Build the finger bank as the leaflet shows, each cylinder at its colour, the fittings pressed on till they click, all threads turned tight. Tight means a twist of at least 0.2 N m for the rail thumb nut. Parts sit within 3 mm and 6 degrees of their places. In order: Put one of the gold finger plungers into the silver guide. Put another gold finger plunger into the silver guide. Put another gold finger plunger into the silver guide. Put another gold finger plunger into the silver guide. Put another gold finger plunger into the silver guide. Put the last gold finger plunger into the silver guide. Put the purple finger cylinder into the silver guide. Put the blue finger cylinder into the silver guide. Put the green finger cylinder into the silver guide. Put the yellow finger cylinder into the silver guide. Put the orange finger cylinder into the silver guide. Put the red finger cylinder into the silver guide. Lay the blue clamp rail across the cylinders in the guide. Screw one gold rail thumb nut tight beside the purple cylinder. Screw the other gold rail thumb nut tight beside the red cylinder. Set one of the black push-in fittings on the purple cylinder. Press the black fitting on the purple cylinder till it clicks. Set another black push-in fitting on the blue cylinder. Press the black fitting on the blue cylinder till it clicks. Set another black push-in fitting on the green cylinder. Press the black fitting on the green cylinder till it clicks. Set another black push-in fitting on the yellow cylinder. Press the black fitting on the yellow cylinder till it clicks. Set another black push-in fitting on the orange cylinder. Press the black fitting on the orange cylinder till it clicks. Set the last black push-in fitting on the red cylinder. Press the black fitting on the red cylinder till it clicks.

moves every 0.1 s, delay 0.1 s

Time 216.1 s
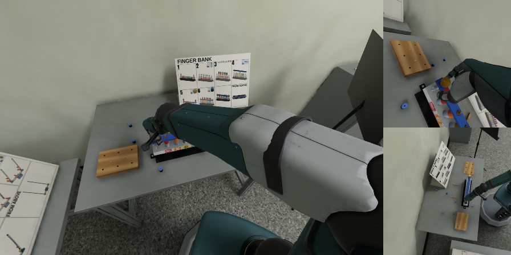C550 R464621333499600500436500577021t515525624i514579626m506543574e538534251 E522550

R483500518500500500500
R472501511500497500500i500499500
R469500500500495500500i500502501
R474500488500494500500
R484500482501495501500t510510500
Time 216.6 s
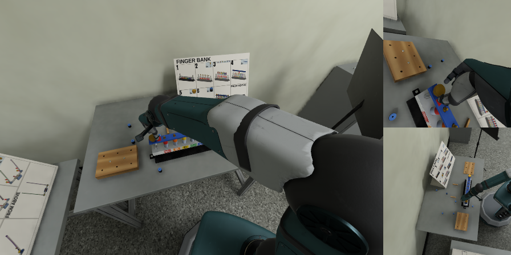C550 R454622337501600499433501574028t506513624i515568625m506543574e530537257 E522550

R499500481t512517499
R518500484500501501500t505512499
R529500491500504500500t500502500
R531500501500505500500t498498500
R526501511499506499500i499497499
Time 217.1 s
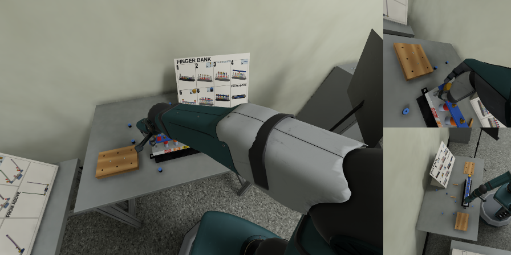C550 R459622330499600501432499574017t517527624i517576627m506543574e538534251 E522550

R520501518499505499500i499487498
R505501519i500482497
R484500517500500500500i500491498
R472501511500497500500i500499500
R468500500500495500500i500502501
